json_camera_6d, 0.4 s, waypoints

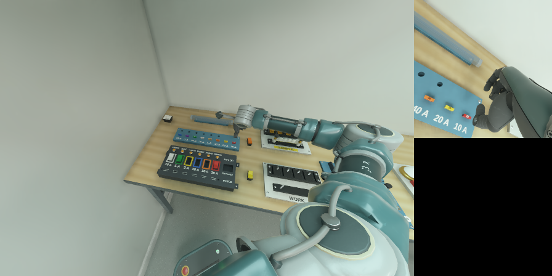R 153 -29 735, -1 66 75, 24 -73 65, 17, tips 17 25 107, 17 69 108, 7 43 75, -10 40 66, -21 39 59. Base. Camera 608, 0 -66 -75
{"arm": {"position": [0.153, -0.029, 0.735], "rotation": [-0.972, -0.180, 0.153, 0.236, -0.725, 0.647], "gripper": 0.017, "thumb": [0.017, 0.025, 0.107], "index": [0.017, 0.069, 0.108], "middle": [0.007, 0.043, 0.075], "ring": [-0.010, 0.040, 0.066], "little": [-0.021, 0.039, 0.059]}, "base": [0.000, 0.000, 0.000]}

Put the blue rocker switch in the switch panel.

{"arm": {"position": [0.285, -0.090, 0.788], "rotation": [-0.967, -0.192, 0.168, 0.255, -0.730, 0.634], "gripper": 0.017, "thumb": [0.017, 0.025, 0.107], "index": [0.016, 0.069, 0.108], "middle": [0.007, 0.043, 0.075], "ring": [-0.010, 0.040, 0.066], "little": [-0.021, 0.039, 0.060]}, "base": [0.000, 0.000, 0.001]}
